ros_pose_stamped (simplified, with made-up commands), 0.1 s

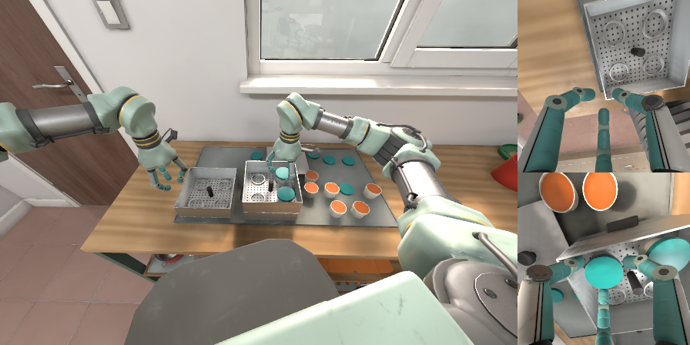R 501 -238 832, 0 0 -100, -47 89 0, 64, tips 0 -40 147, 35 20 147, -35 20 147. L 525 142 879, 0 0 -100, 1 -100 0, 30, tips 0 23 147, 20 -12 147, -20 -11 146. Base. Camera 103 -23 1297, 66 -19 -73, -28 -96 0
right_pose: {position: {x: 0.5012, y: -0.2378, z: 0.8323}, orientation: {x: -0.240, y: 0.971, z: 0.002, w: 0.000}}
right_gripper: {position: 0.0645}
right_thumb: {thumb_x: 0.0000, thumb_y: -0.0403, thumb_z: 0.1466}
right_index: {index_x: 0.0347, index_y: 0.0201, index_z: 0.1467}
right_middle: {middle_x: -0.0350, middle_y: 0.0200, middle_z: 0.1470}
left_pose: {position: {x: 0.5250, y: 0.1421, z: 0.8789}, orientation: {x: 1.000, y: 0.005, z: -0.002, w: 0.002}}
left_gripper: {position: 0.0299}
left_thumb: {thumb_x: 0.0000, thumb_y: 0.0230, thumb_z: 0.1470}
left_index: {index_x: 0.0199, index_y: -0.0117, index_z: 0.1465}
left_middle: {middle_x: -0.0199, middle_y: -0.0113, middle_z: 0.1465}
base: {forward: 0.0000, left: 0.0000, turn_left: 0.000}

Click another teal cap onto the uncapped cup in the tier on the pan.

right_pose: {position: {x: 0.5016, y: -0.2370, z: 0.8404}, orientation: {x: -0.240, y: 0.971, z: 0.002, w: 0.000}}
right_gripper: {position: 0.0636}
right_thumb: {thumb_x: 0.0000, thumb_y: -0.0385, thumb_z: 0.1466}
right_index: {index_x: 0.0329, index_y: 0.0192, index_z: 0.1467}
right_middle: {middle_x: -0.0332, middle_y: 0.0191, middle_z: 0.1470}
left_gripper: {position: 0.0305}
left_index: {index_x: 0.0198, index_y: -0.0121, index_z: 0.1466}
left_middle: {middle_x: -0.0202, middle_y: -0.0114, middle_z: 0.1466}
base: {forward: 0.0000, left: 0.0000, turn_left: 0.001}
